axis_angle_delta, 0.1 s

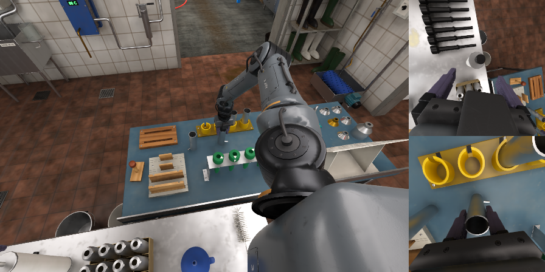R 145 -719 112, 0 0 -100, -96 -29 0, 43. L 667 -1 425, 40 -14 -90, -7 -99 12, 94. Base. Head -83 54. Camera 169 -73 935, 7 -59 -80, -99 -12 0

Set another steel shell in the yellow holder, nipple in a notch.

right position: 0.0 0.0 0.9; rotation: -0.76 -0.64 0.01 0.1; gripper: 2.8
left position: 0.0 0.0 0.0
base: 0.0 0.0 0.0
